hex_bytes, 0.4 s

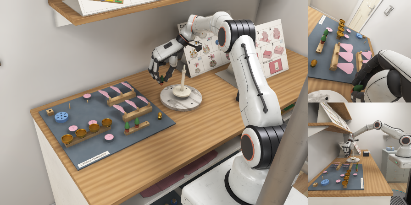R 68 776 1226, -5 100 0, -98 -4 -21, 12, tips 22 49 176, 34 81 178, 9 83 178, -14 60 80, -31 60 72. Base. Camera 898, 2 60 80, 100 -4 0

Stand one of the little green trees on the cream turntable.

7FC4DE87780182258DFFF800800800800800800800800800800800800800800800800800800
